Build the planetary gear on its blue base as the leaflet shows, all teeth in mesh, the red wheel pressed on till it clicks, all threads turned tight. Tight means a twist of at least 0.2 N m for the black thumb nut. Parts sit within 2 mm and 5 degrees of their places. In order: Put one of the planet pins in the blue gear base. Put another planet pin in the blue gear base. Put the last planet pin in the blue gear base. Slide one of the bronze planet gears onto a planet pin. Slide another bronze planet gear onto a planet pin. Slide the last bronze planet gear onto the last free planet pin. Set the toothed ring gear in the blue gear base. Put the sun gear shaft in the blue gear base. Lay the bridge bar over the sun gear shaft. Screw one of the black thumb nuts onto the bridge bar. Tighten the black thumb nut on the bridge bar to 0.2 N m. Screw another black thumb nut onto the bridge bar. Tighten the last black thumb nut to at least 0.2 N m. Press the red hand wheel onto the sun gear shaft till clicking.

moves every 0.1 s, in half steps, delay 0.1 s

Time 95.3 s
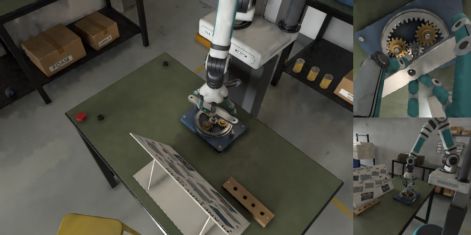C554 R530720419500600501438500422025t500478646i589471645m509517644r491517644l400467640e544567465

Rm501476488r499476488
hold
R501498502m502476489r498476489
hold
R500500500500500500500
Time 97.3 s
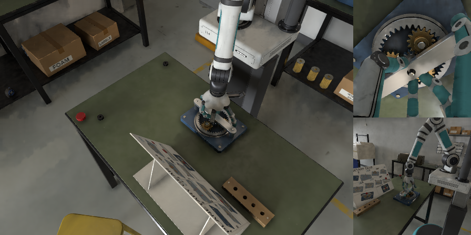C554 R531729419498600502425500434025t500477646i589471645m511516645r490516645l400467640e542572456

R499506504m507476489r492475489
R501506504
hold
hold
R501498502
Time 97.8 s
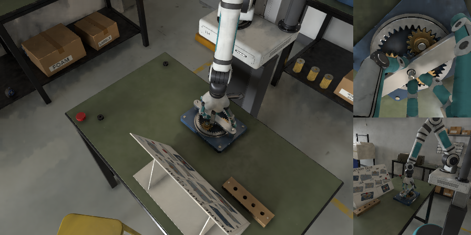C554 R531731419498600502425500434025t500477646i589471645m512516645r489516645l400467640e542573454

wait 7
Rm505478491r494477490
R499500503497500499500t500516491m502489496r497488496
R499500504495500498500t500499500m500499500r500499500
Rm501500500r499500500
Rm501500500r499501500
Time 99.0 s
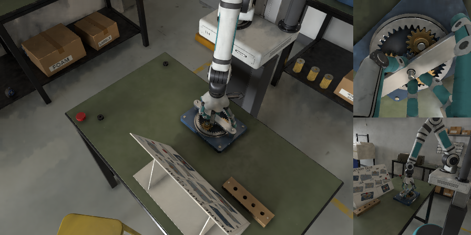C554 R531731418499600500425500434027t500476646i589471645m511516645r489517645l400467640e541573454

Rt500500499m501500500r498500500
R501496502t500499500m502501500r498501500
R501486502t500495500i503499499m505505500r495504500l498500499
R501474502t500491500i513496492m508508500r492508500l494498495
R499460504t500493500i516495490m506507501r494507501l492497493
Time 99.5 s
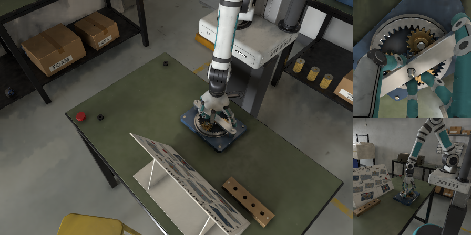C554 R531729419500600500425500434036t500471646i591470645m515520645r486520645l400467640e542573455

R499452503t500498500i516495489m503505501l494498495
R501456502i512496491
R501468502i507498494l489497490
R501484502i504499496
R499494503
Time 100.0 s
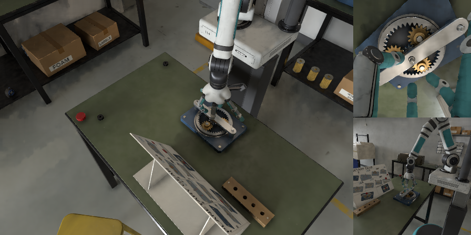C554 R531719419499600500425500434049t500467646i610464631m519526646r481526646l394465635e544567465

hold
Ri502499498l494498494
Rt500499500i504499496l498499498
Rt500491503i501500499m505507503r495507503l502501501
Rt500473506i492503506m516522506r484522506l510503508
Rt500456503i483505510m526536503r473537503l517506511
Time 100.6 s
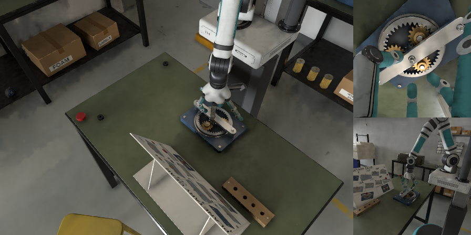C554 R531719419499600500425500434059t500462648i607465635m522530648r478530648l394465635e544567465

Rt500457498i481506510m528538497r472538497l518506510
Rt500470495m519526494r481526494l513504506
Rt500485496l505502501
hold
Rl498499497
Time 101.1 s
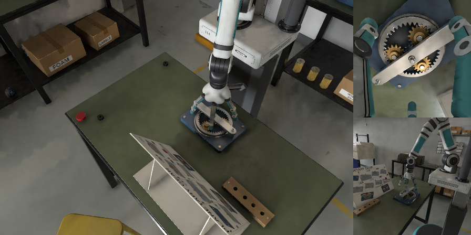C554 R531719419499600500425500434158t500411647i586472646m552571647r448571647l417473649e544567465

R499498504t500505500i497501501m499499500r501499500l499500498
R494492513499490498500t500511500i494502500m497495500r503496500l503501499
R486488526499480498500t500512499i491503500m495493500r505493500l507502499
R475488549500476500500t500509500i491503500m494492500r506492500l509503500
R464490567500474500500t500506500i491503500m494492500r506492500l510503500
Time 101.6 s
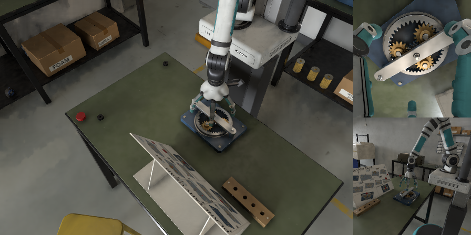C554 R528717424500600500433500425142t500423647i577475647m547565647r453565647l423475647e544565470

R457492570500472500500t500505500i490503500m494491500r506492500l510503500
R450494564500470500500t500504500i490503500m493491500r506491500l510503500
R438496560501468502500t500505500i489504500m493491500r506491500l511503500
R425498560501468502500t500506500i489504500m493491500r507491500l511503500
R421498565503466501500t500507500i489504500m493491500r507491500l511504500
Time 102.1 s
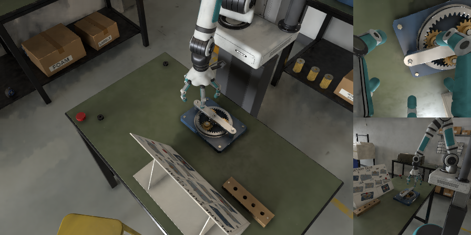C554 R513716441501600499457500410115t500431647i561480647m537551647r462552647l439480647e539563479

R419498572503466501500t500507500i489503500m493491500r507491500l511504500
R423498577501466502500t500508500i489503500m493491500r507491500l511504500
R427500582501464502500t500509500i489503500m493490500r507491500l511504500
R433500587501464502500t500509500i489504500m493490500r507491500l511504500
R438498591503464501500t500509500i489504500m493490500r507490500l511503500
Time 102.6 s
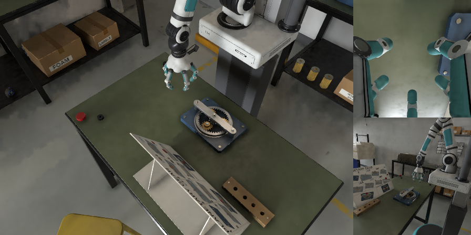C554 R495716459501600499486499401087t500443647i547485647m528539647r472540647l453485647e532562485

R446498595503464501500t500509500i489504500m493490500r507490500l511503500
R452500599501466502500t500510500i489504500m493491500r507490500l511503500
R459502601501466502500t500511500i489503500m497495500l511504500
R464504604503466501500t500511500i494502500m497495500r503495500l506502500
R473508605503466501500t500511500i496501500r502496500l505502500
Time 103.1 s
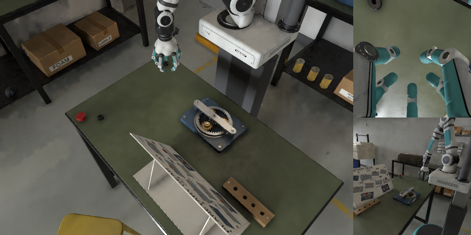C554 R482716485501600499519499402056t500458647i530490647m519527647r481527647l469490647e527563495

R479516605503466501500m498497500
R489528601503468501500t500506500
R496540592503470501500t500504498i495502498m497496498r503496498l504501498
R500550568503470501500t500509496i487504494m492490494r508490494l512504494
R500554542503472501500t500502500i501500500m500501500r500501500l499500500
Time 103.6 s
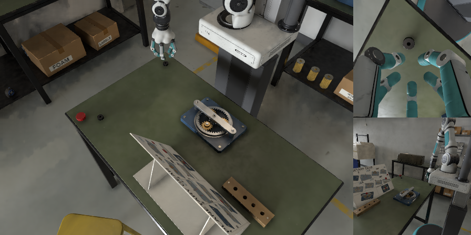C554 R478724511500600499547499412040t500470646i526492646m516522646r484522646l474492646e518566506

R497548522502474499500i504499502
R499536509502478499500
R499518503501486502500
hold
R503500501
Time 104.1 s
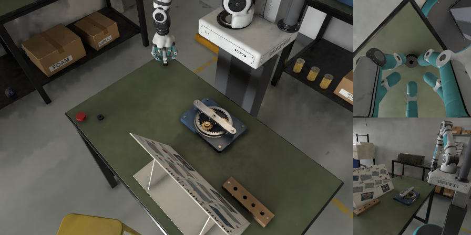C554 R478733515500600500563500422042t500471647i527491647m517523646r483523647l473491647e506573511

hold
hold
R500510500502498499500
R500522500
R499530498500496500500
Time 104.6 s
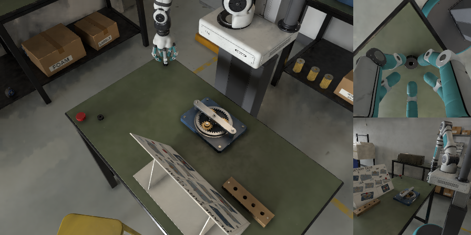C554 R478735515500600501564500423042t500471647i527491647m517523646r483524647l472491647e505574511

R500534500
R502530499500498500500
R500524500t500502500i498501500m500499500r501499500l502500500
R500514500t500505500i495502500m498496500r503496500l505501500
R503506501t500508500i491503500m495493500r505493500l508502500
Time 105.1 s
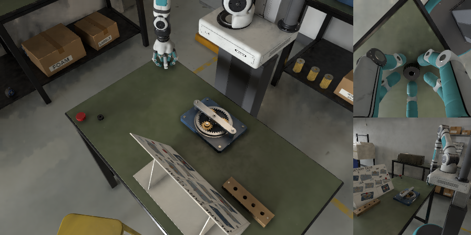C554 R478743515501600500565500424041t500472647i526492647m517523646r483523647l473491647e497580512

Rt500510500i490503500m494491500r506491500l510503500
Rt500505500i494502500m494492500r503495500l505502500
Rt500503500i495501500m497496500l505502500
Rt500507497i490503495m495494496r506492495l509503495
Rt500519489i475508483m485480484r516478484l525508484
Rt500529480i463512468m478470470r523468469l538512469
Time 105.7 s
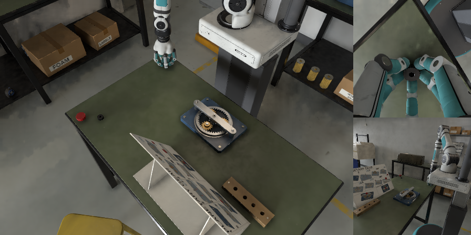C554 R478743515500600500565500424024t500480647i518494648m511515647r488517647l480494648e496580512

R500500500t500531477i460513464m476467465r525465464l540513464
Rt500529478i462513465m476469466l541511464
Rt500529479i462513466m476470467r525466465
Rm475470467l541509465
hold
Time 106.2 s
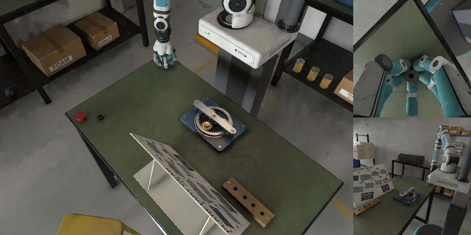C554 R478743515500600500565500424020t500483645i516495646m511513645r489516646l481496646e496581512

R502500499
hold
hold
R501484497500494500500
R503466497499486503500
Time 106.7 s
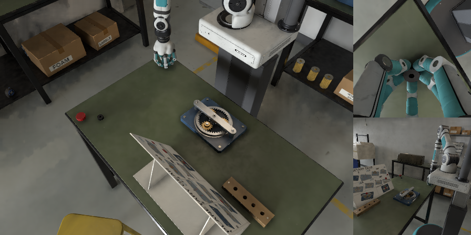C554 R478743515500600500565500424020t500483646i516495646m511513646r488516646l481495646e496581512

R507446491499480503500
R511430482500476500500i463513467m474470468
R507428464500472500500
R501436447500470500500
R500448426499468498500
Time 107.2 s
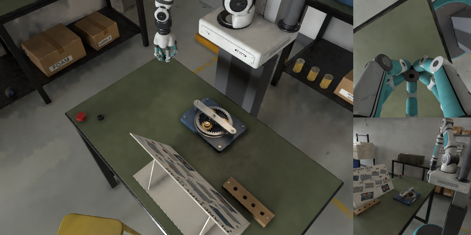C554 R479727509499600500580501440020t500483646i516495646m511514646r488516646l481495646e511570507

R506458407499466498500
R515470397500464500500m474470467r526466464l541509464
R525480394500464500500
R534490395497464499500
R541496399497464499500
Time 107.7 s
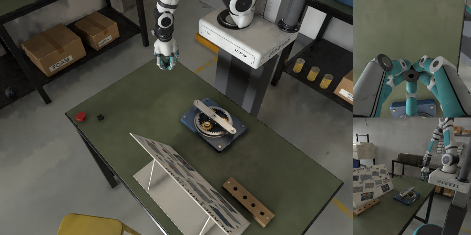C554 R483719483499600501595501469020t500483646i516496646m510514646r488515646l481494646e524564495

R549500403497464499500
R556500404497464499500
R562500411497466499500
R568500415497466499500
R574504419497466499500
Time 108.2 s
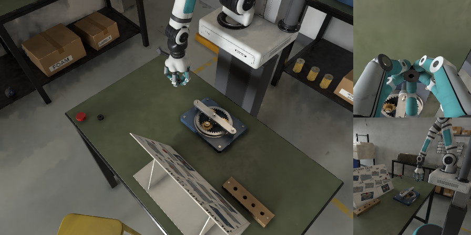C554 R497718457499600501600501502020t500483646i516496646m510514646r488515646l481494646e530563484

R576506425497468499500
R568508434497470499500
R556510447497470499500
R534516465499472498500t499528480i463511468r527467464
R514520480499476498500
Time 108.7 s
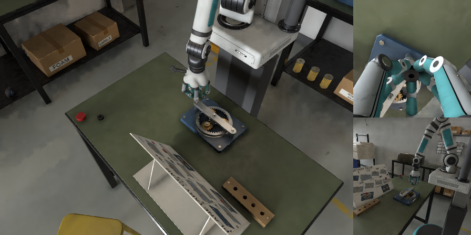C554 R515721438499600501594501534020t500483646i516496646m510514646r488515646l481494646e536565473

R504514492
R500504500497496499500
hold
hold
hold
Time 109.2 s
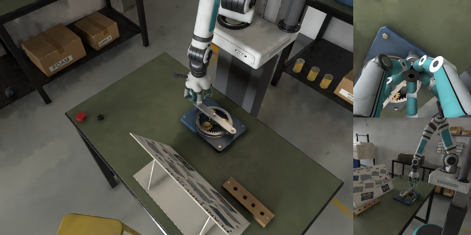C554 R515723437500600500592500539020t500482646i516495646m510514646r488515646l481494646e535566470

hold
R499498504
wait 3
R499502504t499528480m474471467r527467463
R496504508t499528480
R496506508t499528480
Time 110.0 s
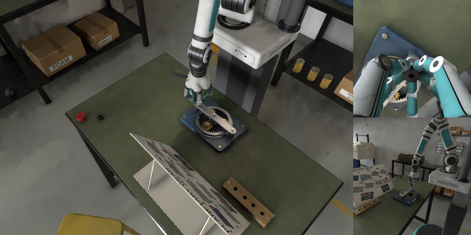C554 R515723437500600500592500539020t500482646i516495646m510514646r488515646l481494646e535566470

R498506505t499528480
R499508503t499528480l542510463
R499508503t499528480
R499508504t499528481i463511469l541510464
R499506504t498528481
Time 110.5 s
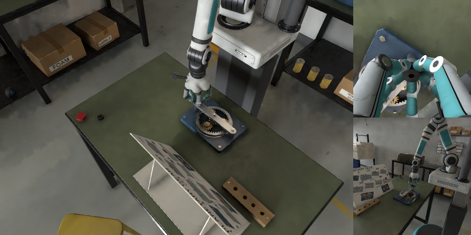C554 R515726438500600500592500539020t500483646i516495646m510514646r488516646l482494646e533568468

R499504504t498528480
Rt498528480r527467464
Rt498528480m474471468
Rt498528480
Rt498528480
R499502504500516500500t498528480l542510463
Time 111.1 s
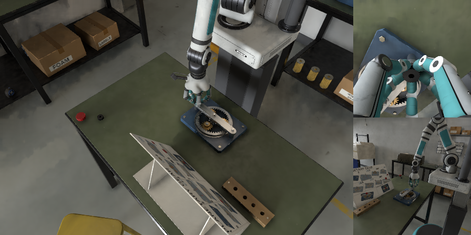C554 R515726438500600500592500539020t500482646i516495646m510514645r488515646l481494646e533568468

R501502504500556500500t498528480r528467464
R501502504502590499500t498528480i464512469
R501502504502604499500t498528480
R501502504500606500500t498528480
R501502504500606500500t498528480
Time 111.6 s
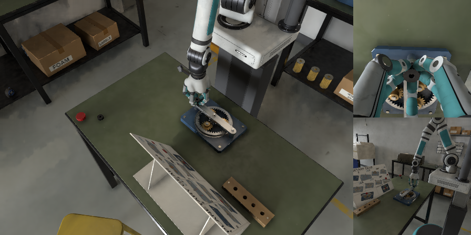C554 R515726438500600500597500475020t500482646i516495646m510514646r488516646l482494646e533568468

R501502504500606500500t498528480
R501502504500606500500t498528480
R501502502500606500500t498528480
R501502502499606498500t498528480
R501502502499606498500t498528480l542509463
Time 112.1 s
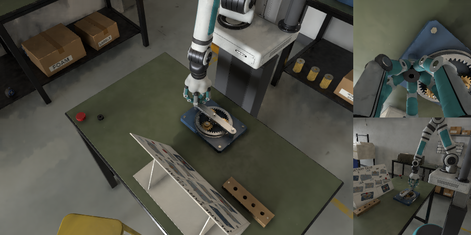C554 R515726438500600500524500403020t500482646i516495646m510514646r489516646l482494646e533568468

R501502502502608499500t498528480
R501502502502606499500t498528480r527467463
R499502503500606500500t498528481i464512470
R499502503500606500500t498528481
R499502503499606498500t498528481
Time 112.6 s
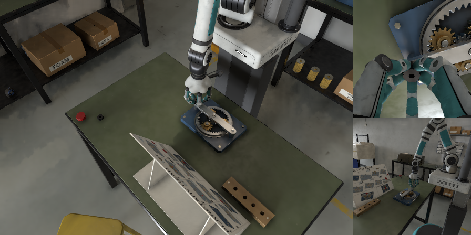C554 R515727438499600500440500420020t500482646i516495646m511514646r489516646l482494646e533568467

R499502503497606499500t498528481
R499502503500606500500t498528481
R499502503500606500500t498528480m473472468
R499502503500606500500t498528480
R497502503500606500500t498528480
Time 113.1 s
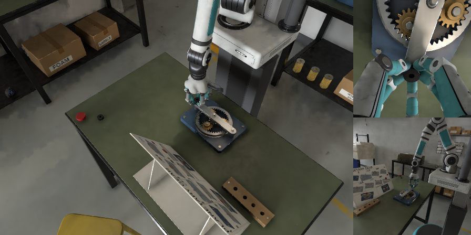C554 R515727437500600500400500505020t500482646i516495646m511514646r489516646l482494646e533568467

R497502503500606500500t498528480
R498502505498608501500t498528480
R498502505498608501500t498528480
R498502505500606500500t498528480
R498502505500606500500t498528480
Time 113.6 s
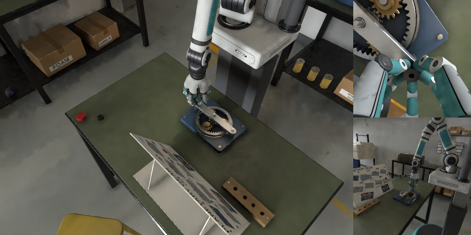C554 R515727437500600500449500586020t500482646i516495646m511514645r489515646l482494646e533568467

R499502504500606500500t498528480l542509463
R499502504500600500500t498528480
R499502504500574500500t498528480l542508463
R499502504500544500500t498522486i472510479m478478477r522473475l534508474
R499502504500522500500t500508496i489504494m491492494r508490493l513503493
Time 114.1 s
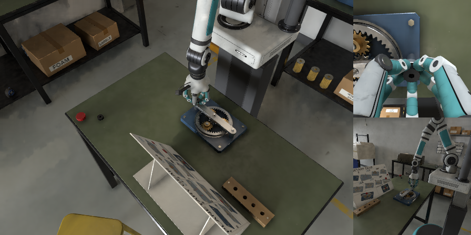C554 R514727438500600500527500596020t500482646i516495646m511514645r489516646l482494646e533568467

R499502504500512500500t500499500i500500501m500500501r501500500l501500500
R501500504500508500500i501500500m500501500r500501500l500499500
R501500504500506500500
R501500504500506500500t500500499i500500499m500500499r500500499l500500499
R501500504502498499500t500498499i502500499m501502499r499501499l498499499
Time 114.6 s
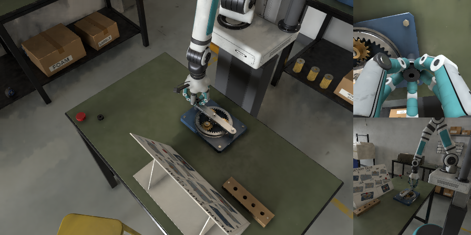C554 R515727438500600499537500593025t500480646i518494647m512516646r488518647l479494647e533568468

R501498504500458500500t500496499i503499499m502503499r497503499l497498499
R501498502500418500500i503499499r498503500l496498500
R501498502500398500500t500498500m501502500r499501500l498499500
R501498502500394500500i501500500
R499498503498394501500t500500501i502500501m500501501r500500501
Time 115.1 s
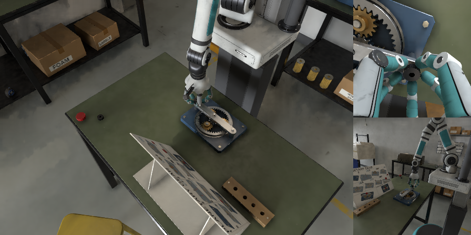C554 R515727438500600500478500598032t500476645i521493646m514518645r486520646l476492646e533568467

R499498503498396501500m501502501
R499500503500396500500t500500501i502499501
R501500502500394500500t500499500
R501498502500394500500
R501498504500394500500
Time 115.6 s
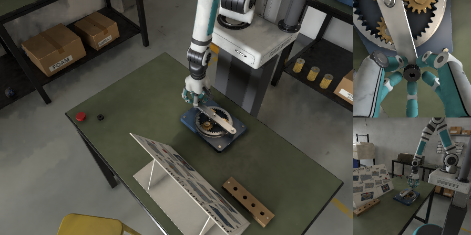C554 R515727438500600500407500536034t500475646i523492647m515520646r485520647l476492646e533568467

R499498504500394500500
R499498503500396500500
R499498503500396500500
R501500502500394500500
R501500502500394500500
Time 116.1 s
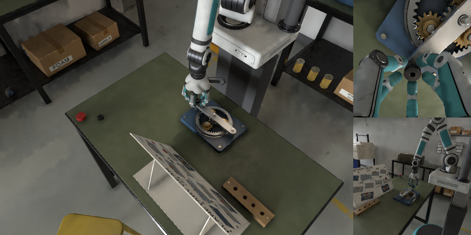C554 R515727438500600500425500434034t500475646i524492647m515520646r485520647l476492646e533568467

R501498502500394500500
R499498503500394500500
R499498504500396500500
R501500502500396500500
R501500502500394500500
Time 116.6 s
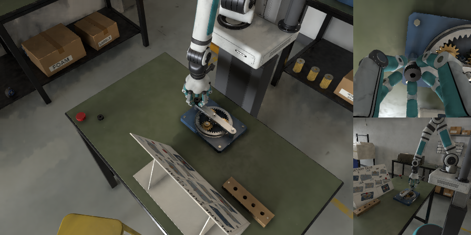C554 R515726438500600500503500400034t500475646i524492647m515520646r485520647l476492646e533568468

R499498503500394500500
R499498504500394500500
R499498503500394500500
R501498502500394500500
R501498502500394500500
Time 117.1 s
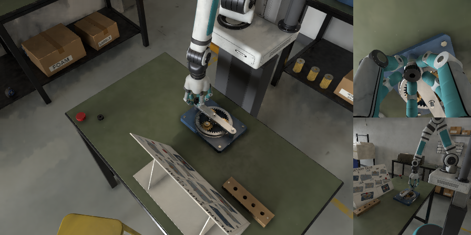C554 R515727438500600500590500457034t500475646i524492647m515520646r485520647l476492646e533568467

R501500502500396500500
R499500503498396501500i499501500r501499500
R499498503498394501500t500504500i496502500m498497500r503496500l503501500
R499498504500394500500t500507501i495502500m497497501r503496500l506502501
R501498504500422500500t500504501i495502500m497497501r503496500l504501501
